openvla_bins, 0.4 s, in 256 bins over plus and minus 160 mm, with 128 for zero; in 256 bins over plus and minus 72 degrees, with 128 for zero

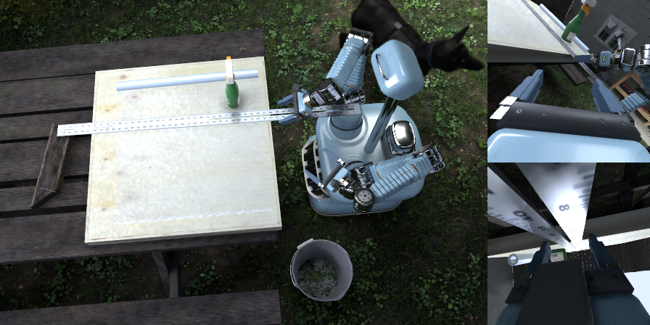R 155 -199 1826, -73 29 62, 4 92 -39, 75. L 274 -1 1710, -66 -60 45, 62 -77 -13, 94. Camera 2429, -5 -39 -92

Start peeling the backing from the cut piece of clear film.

134 118 108 105 141 142 202 128 128 128 128 128 128 255
